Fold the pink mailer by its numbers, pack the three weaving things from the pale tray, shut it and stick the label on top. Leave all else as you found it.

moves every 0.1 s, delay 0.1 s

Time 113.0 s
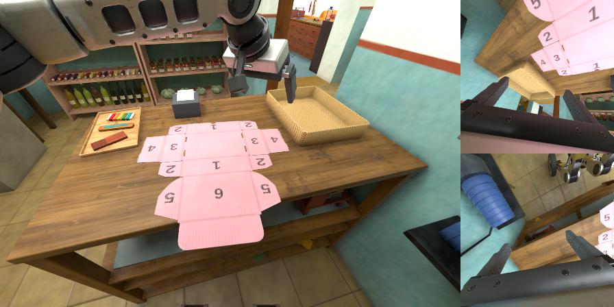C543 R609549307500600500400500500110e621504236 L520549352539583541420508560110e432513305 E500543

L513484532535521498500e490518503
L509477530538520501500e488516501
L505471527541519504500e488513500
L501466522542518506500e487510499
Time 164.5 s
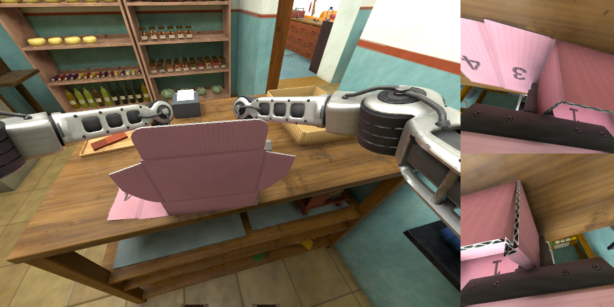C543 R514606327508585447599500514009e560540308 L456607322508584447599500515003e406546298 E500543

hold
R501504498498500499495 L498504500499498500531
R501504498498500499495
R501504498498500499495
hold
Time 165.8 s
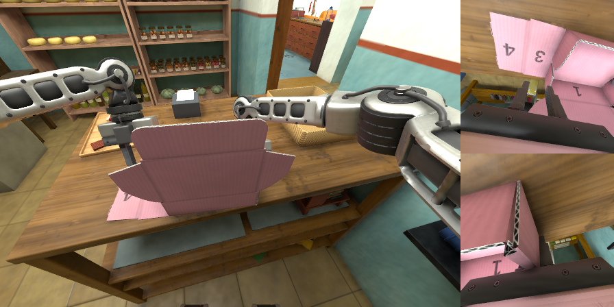C543 R514606327508585447599500514009e560540308 L446586321512591460599493515034e392535289 E500543

R501503498498500501500 L441503499528502489466
R501499499498500504500 L446512498523504486500
R502496499498500507500 L457525497517507484500
R501493499498500508500 L471537497512509483500
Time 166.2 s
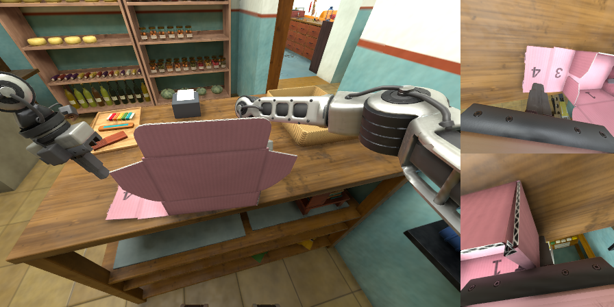C543 R514606326505584446599503514009e561540308 L419588320532595502595468503000e372536257 E500543

R501492500499500508500 L484534498507508487500
R500492501499500508500 L493518499
R501493501499500506500 L507504501501502497500
R500497500499500503500 L520500503502503496500
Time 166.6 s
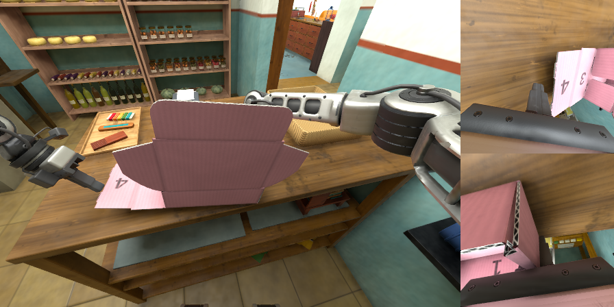C543 R514603326496583445598514514009e566539307 L413599320547588506588454491000e369538247 E500543

R499501500500500499500 L527498504504505491540
R499505500500500496500 L527493503507506485540
R499507500501500494500 L527489503508506481540
R495507499501501495500 L531490503507506478528
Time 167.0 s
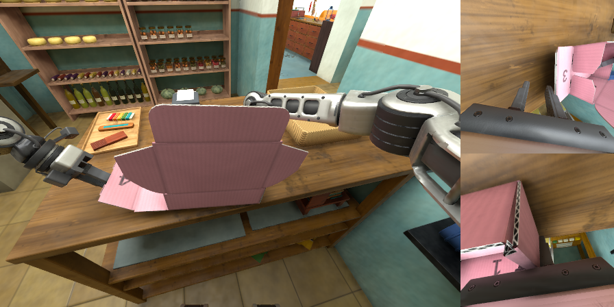C543 R515604326500583445598510515009e566539307 L423597321561578509578441481041e369539249 E500543

R496507500501501496500 L534491504505503477525e501502507
R494506500500502496500 L538492503504502477500
R498505500500501495500 L539492503503501483500
R499505500 L541493501501500492500
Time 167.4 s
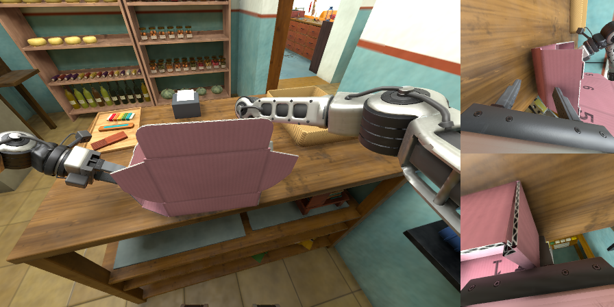C543 R514607327507585447599501515009e561540308 L438593323583554511555421473065e370541251 E500543

L544492501
L544493500
L536496500495501506496
L521500499487502518500
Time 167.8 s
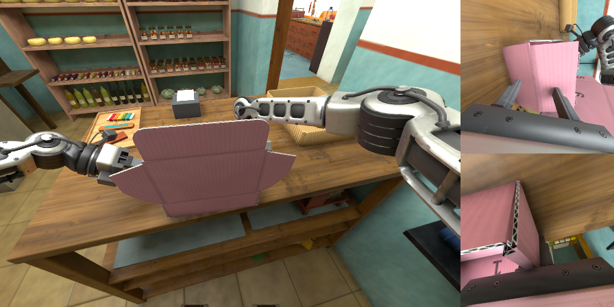C543 R514607327508585447599500515009e560540308 L456590323585552511552419473064e372543257 E500543

L509503500480501527494
L504505500475498531500
Re497503500 L503507500472495531495e530479550
L502507499471493531500
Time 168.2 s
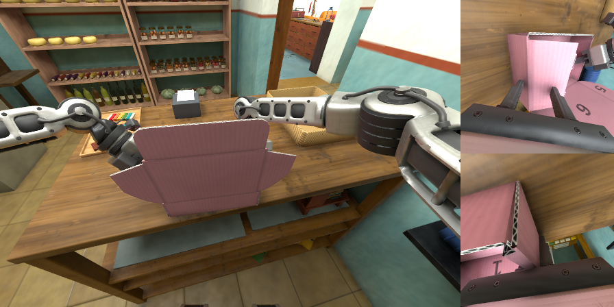C543 R514607327508585447599499514009e560540308 L460591323559580490580440496052e379538273 E500543

L500509497471493531492
L498512495474495529500
L498514493478500525488
L495515491482505520500
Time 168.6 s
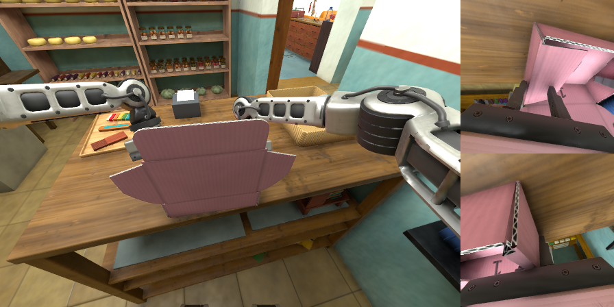C543 R514607327509585447599499515009e560540308 L460594321524588460597483518036e395531292 E500543

L496519491487507514500
L496522494493507510500
L495521497497506509500
L495521499498505509500
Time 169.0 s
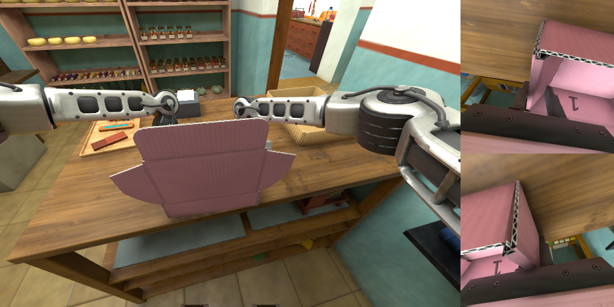C543 R514607327509585447599499515009e560540308 L459601319502584446599504510032e408533300 E500543

L497518499498503506467
L499513500499502503500
hold
R501504499
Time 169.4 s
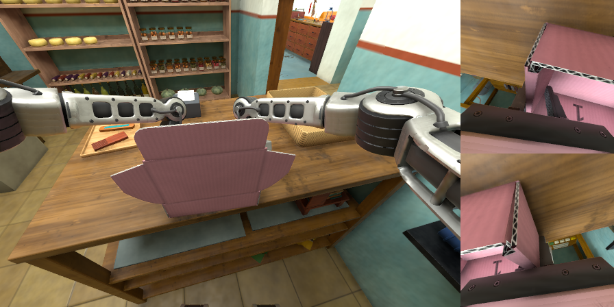C543 R514607327508585447599499515009e560540309 L458603319495583445599511507032e412534303 E500543

L499512499499500500500
R500504499498501500500 L497512499500499498500
L494512498500498497500
R499504499 L492512497500497497500
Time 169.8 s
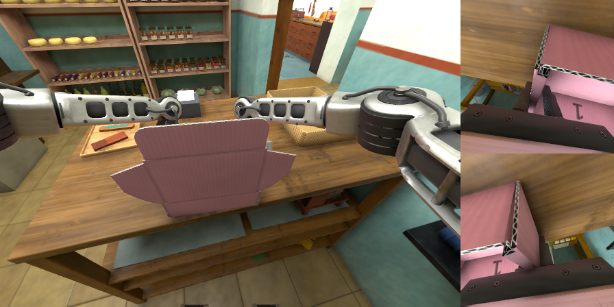C543 R514607327508585447599500514009e560540309 L458603319500584446599506509021e410535302 E500543

L491511497500497497500
L491511497500498497500
L490511497499499498500
L491510497
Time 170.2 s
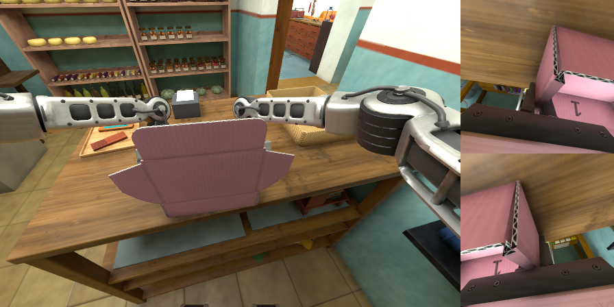C543 R513607327508585447599500515009e559540309 L456603319509584447599498514009e404535299 E500543

L492510497499499500500
hold
hold
L497511498499500501506
L500513499499501502500
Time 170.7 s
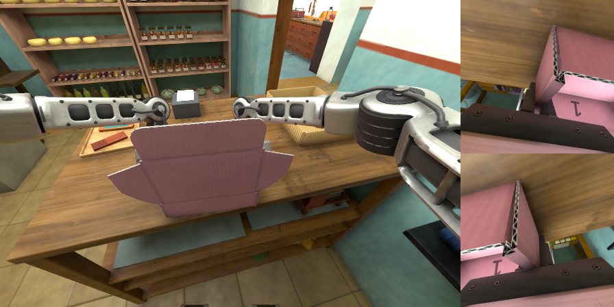C543 R513607327508585447599500515009e559540309 L456603319509584447599498514009e404535298 E500543

L501517499499501502500
L500519498498502502510
R502504500 L500517498
L500509499498501501500
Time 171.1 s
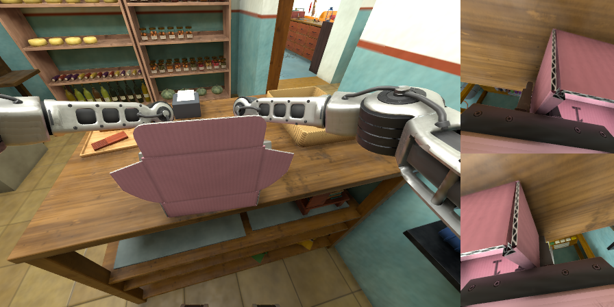C543 R514607327508585447599500514009e560540308 L457607319506585447599501513020e406537299 E500543

L499509498497501501500
L499509498496502502500
L499511498
L499513497496502502500
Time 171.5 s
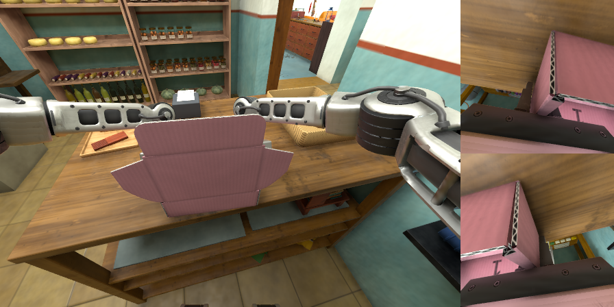C543 R514607327508585447599500514009e560540309 L457607319505585448599502513020e406537300 E500543

L498514497495502503500
L498514496
L500508496495501499500
L501501496494499495497
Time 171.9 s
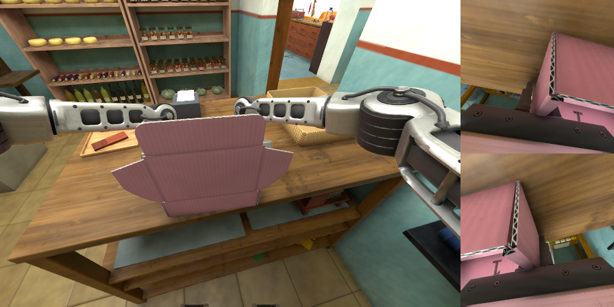C543 R514607327507585447599500514009e560540309 L457608320503586450599504512020e407537300 E500543

L501500496494499496500
R501504500 L499502497497499499497
L499503498
L499503498497500500497
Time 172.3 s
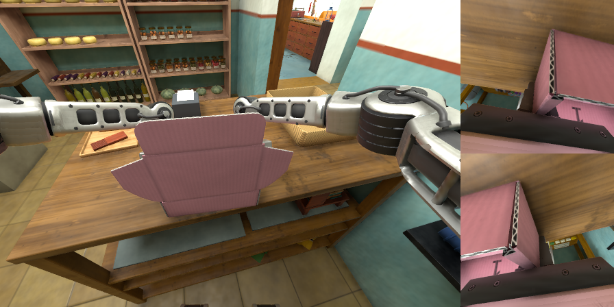C543 R514607327508585447599500514009e560540308 L457607319507585448599500513014e406537299 E500543

hold
L499504499498500500497
hold
L499504499498499500497
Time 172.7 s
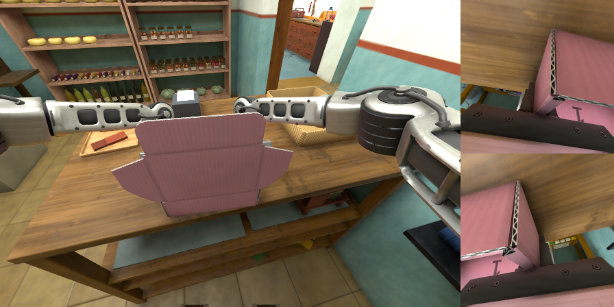C543 R514607327508585447599500514009e560540308 L457607319507585447599500513011e406537299 E500543

hold
hold
hold
R500504499499501499513 L499504499498500500497
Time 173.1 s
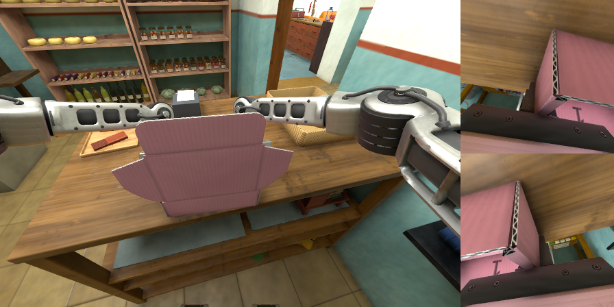C543 R514607327508585447599500514009e560540308 L457607319507585447599500513010e406537299 E500543

hold
R501504499
hold
R502506499498499499500
R502511498498498497500
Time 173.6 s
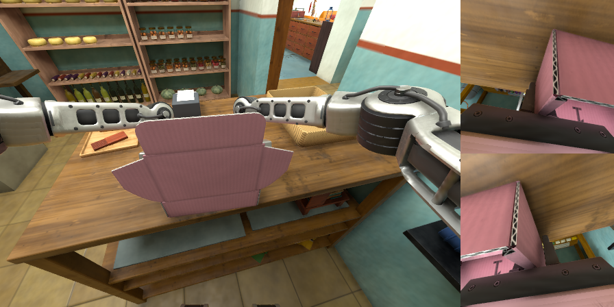C543 R514607327508585448599500514022e560540308 L457607319507585447599500513009e406537299 E500543

R503515497499497495500
R503518496498497495500
R502519494497497496500 L500504499
hold
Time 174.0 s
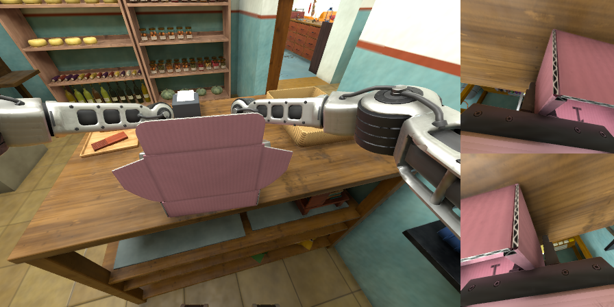C543 R514608328512586450599496516022e559540309 L457607319507585447599500514009e406537300 E500543

R501513493494499499500
R500504492492501502500
R500500492492501502500
R501501494
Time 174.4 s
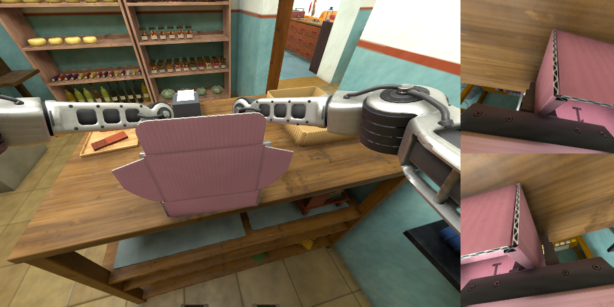C543 R514607327508586449599499514022e561539308 L457607319507585447599500513009e406537299 E500543

hold
L500504499
R502504497498500500500
R501504498 L499504499
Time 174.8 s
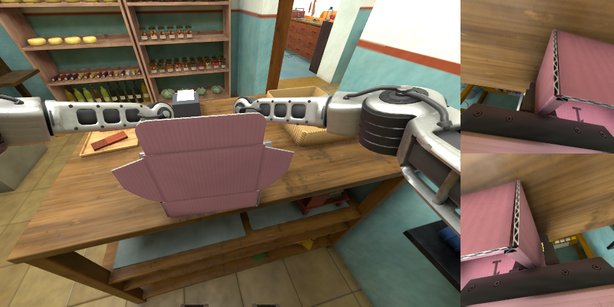C543 R514607326508585447599499514022e560540308 L457607319507585447599500513009e406537299 E500543

R501504498
R501493502504500500508 L499504499498500500495
R501473508513500501500e518469497
R504457513520499503500 Le502499501
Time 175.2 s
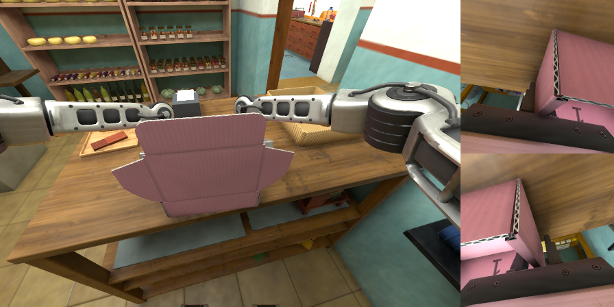C543 R514604327507587452599500514030e562538308 L457607318507585447599500513009e406537299 E500543

R508456514522497504500
R518466515519491507500 L499500498
R533479514515480511500 L499494495498499500500
R545489513512472513500 L491490489498492500500
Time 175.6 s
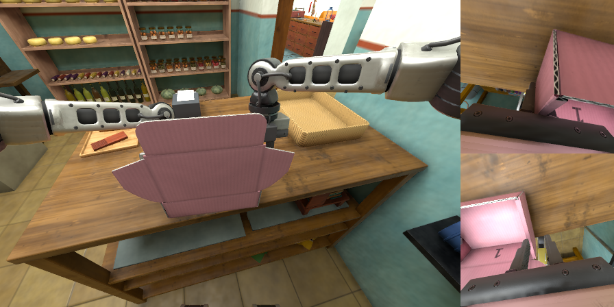C543 R520588333502598480597503525030e575522304 L457607318507584447599500513009e406536299 E500543

R550492512511469513500 L476491481500479500500
R548492510510469512500 L464495476500470499500
R546490504510468510500 L461496475500468499500
R543488495508464505500 L464497477500468500500
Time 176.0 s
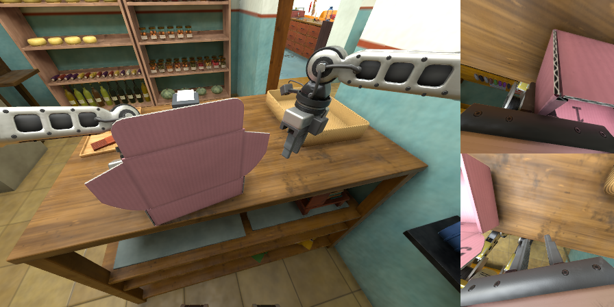C543 R541583337489599495574512566030e598523293 L446604309524584451589500545009e391534288 E500543

R540484485506459497500 L468499480500469500500
R536481478505457491500 L470500484500469499500
R535480474505456490500 L471500487500469499500
R527485479503466492500 L472500490500469500500
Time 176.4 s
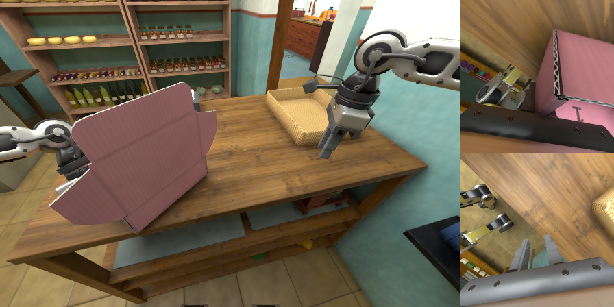C543 R558576330495600499523502597030e610523281 L432603301544584468558500581009e374535263 E500543

R513493490501483496500 L473500494500469500500
Re500495498 L474500499500469500500
L474501503500469500500
L475501506500469500500
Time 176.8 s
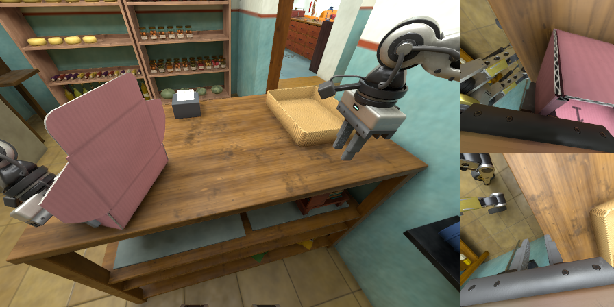C543 R563573326501600500500500600030e614522275 L421603299554584492514500599009e368537241 E500543

L476502507500471500500
L482506506501478500500
L491513503
L497513501500498501525
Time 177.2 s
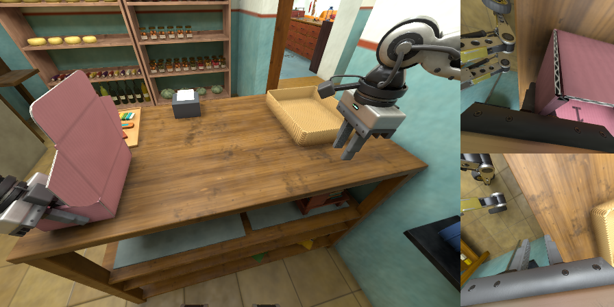C543 R563573326501600500500500600030e614521275 L412605302553584513477500597009e368538228 E500543

hold
L500503499
hold
L496492498499500501500
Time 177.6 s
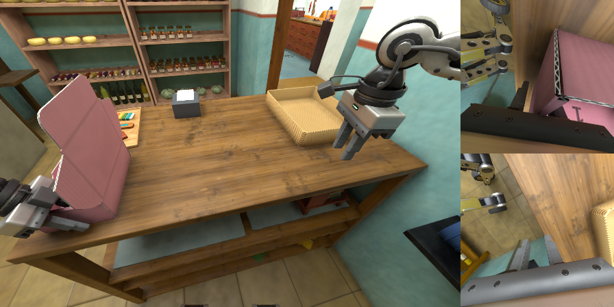C543 R563573326501600500500500600030e614521275 L411607302552584513476500597034e368537229 E500543

L487471496498500505500e502503487
L480455495499502509500e502505486
L476453493499505511500
L470459492501515514500
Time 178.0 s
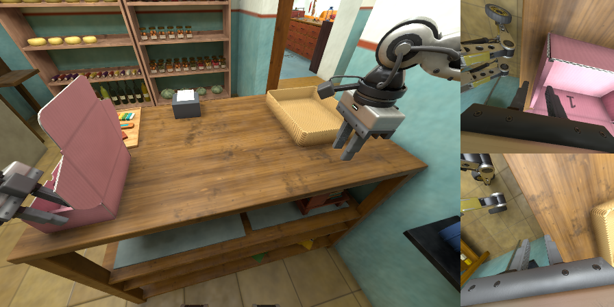C543 R563573326501600500500500600030e614522275 L405594301544589511478499597034e369539224 E500543

L462466491505530517500
L460473490508540519500
L463478489508544518500
L473483489506547515500
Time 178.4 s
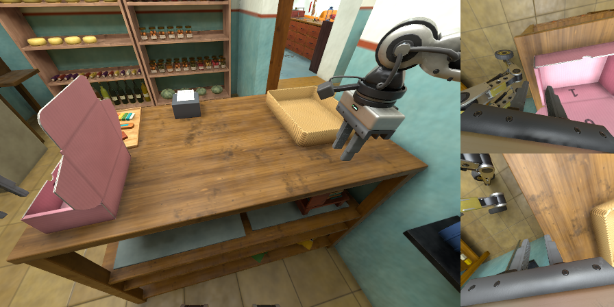C543 R563573326501600500500500600030e614522275 L390580296523597504524490597034e369539224 E500543

L485489490504551510500e500502502
L493494490503553508500e500503501
L495495490503552507500e500501497
L496495490503552507500e501501494
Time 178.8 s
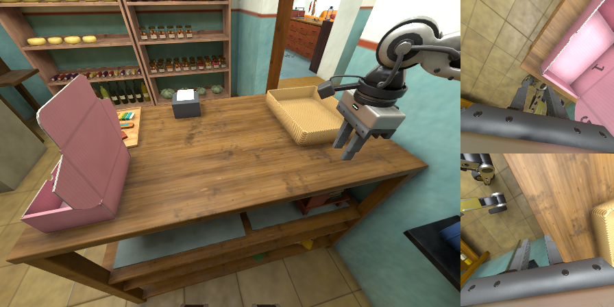C543 R563573326501600500500500600030e614521275 L383575292509600499585493553034e369539224 E500543

L496495490503553506500e502504495
L496496493502541505500
L498499496501520503500
L500500499
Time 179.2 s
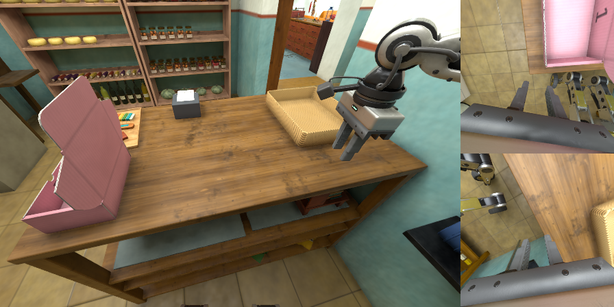C543 R563573326501600500500500600030e614522275 L381574288500600500600500490034e369540221 E500543

hold
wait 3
R499500499
R495502499500501502500
R490504498499502506500
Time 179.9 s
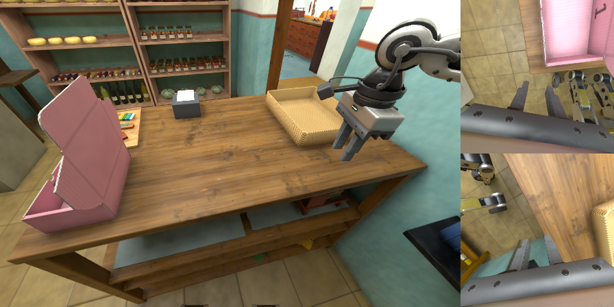C543 R563573326501600500500500600030e614522275 L382573288499600500599501489034e369540221 E500543

R484505496498503509500
R479506494498505511500
R474507493498506514500
R469505491497508517500
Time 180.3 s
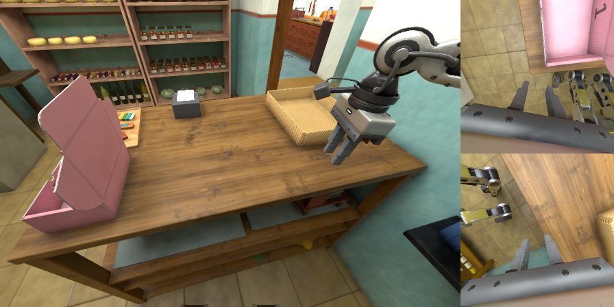C543 R558575325491600499504502600030e615524275 L382573288499600500599501489034e369540221 E500543

R465503489495510519500
R462501489494512521500e504515496
R460497488492514524500e505517494
R458491488489516526500e505517494 Le500498500
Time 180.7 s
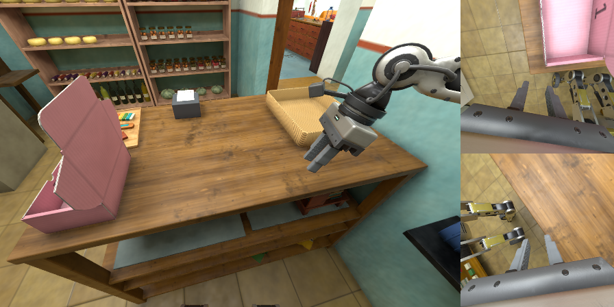C543 R541577320461592496518512598030e616528274 L382573288499600500599501489034e369540221 E500543

R458485489487518527500e505517494
R461481491484520528500
R465476494481522529500
R470472498478524530500
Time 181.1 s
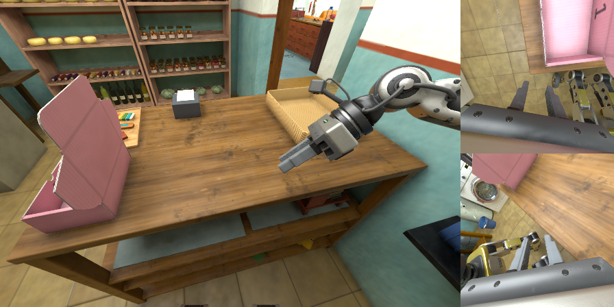C543 R523571315427569495533540586030e618535271 L382573288499600500599501489034e369540221 E500543

R476469503475526530500e506517486
R484468509472527530500e506518485
R493468516470528530500e506512485
R502471522469528529500e506509485
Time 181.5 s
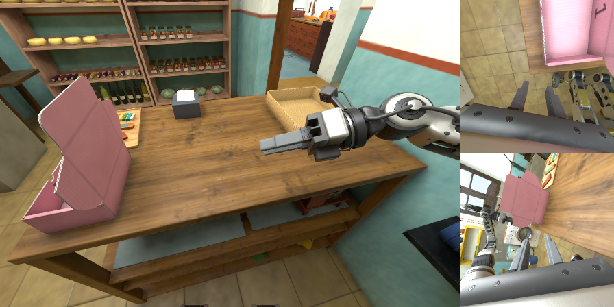C543 R513558316405531510532581549030e621542265 L382574288499600500599501489034e369540221 E500543

R510474528470529529500e504510486
R517479533471529528500
R525485537472530525500
R531492539474530522500
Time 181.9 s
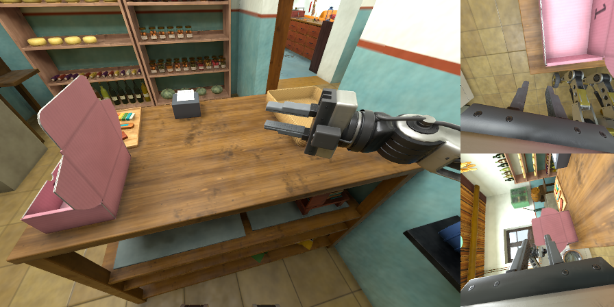C543 R515548326408504539506600503030e623546259 L382573288500600500599500489034e369540221 E500543

R535498539475530519500e500504498
R538506536476530515500e499504501
R538515530476528511500e498504503
R537520523476526507500e497504505
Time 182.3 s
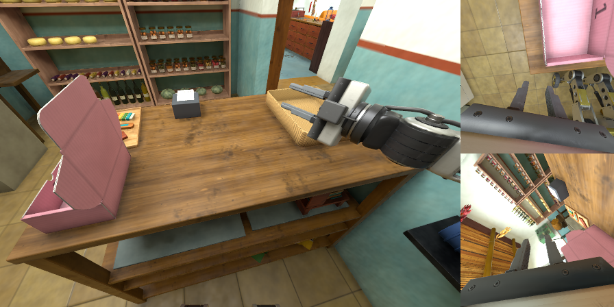C543 R531546344438503578465588468030e623546258 L382573288499600500599501489034e369540221 E500543

R534527515475523503500e496503507
R529532505474520499500e497501508
R525534495472517497500e497499509
R521534486471513496500e497500508
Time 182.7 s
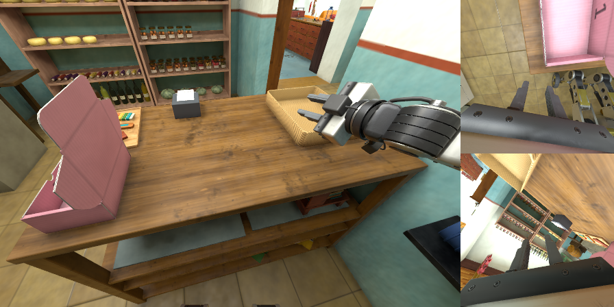C543 R546557351467532589446571454030e622548260 L382573288499600500599501489034e369540221 E500543

R516533478472509494500e496501508
R512531471472506493500e496502508
R510527466472503493500e497501507
R508522463473500493500e497500507
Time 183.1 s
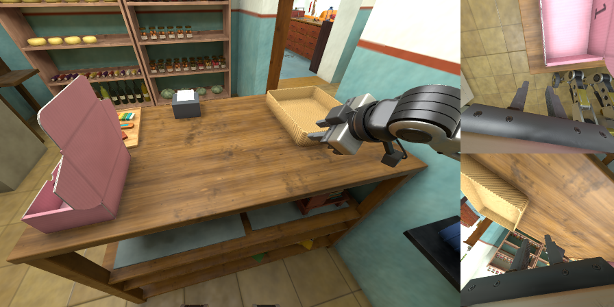C543 R553571342483569571443552436030e621548263 L382573288499600500599501489034e369540221 E500543

R507516461474498493500e497500507
R506511461476496493500e496501507
R505507463478495493500
R506504465481494494500
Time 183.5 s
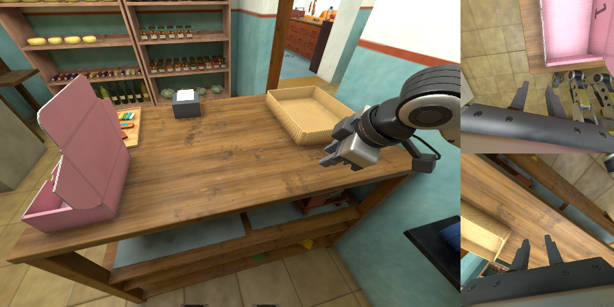C543 R556578325491591539449530419030e620548266 L382573288499600500599501489034e369540221 E500543

R506502468483494495500
R505499472485494495500
R505498477487494496500e497502505
R504498481489495497500
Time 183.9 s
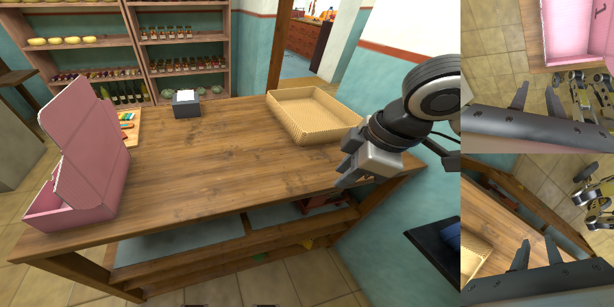C543 R559579311496599514459511410030e619547267 L382573288499600500599501489034e369540221 E500543

R504498485492496497500
R503497490495497498500
R502498495497498499500
R501500498
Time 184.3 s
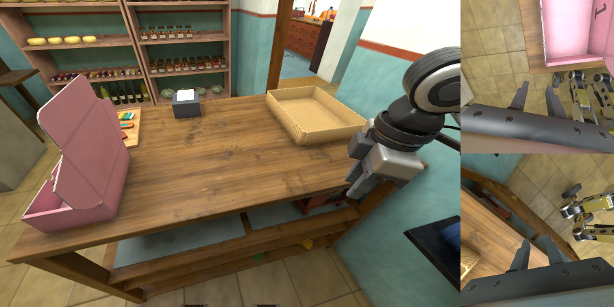C543 R560578304500600501465501406030e619547268 L382573288500600500599500489034e369540221 E500543

hold
hold
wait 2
B499500504
B498500509
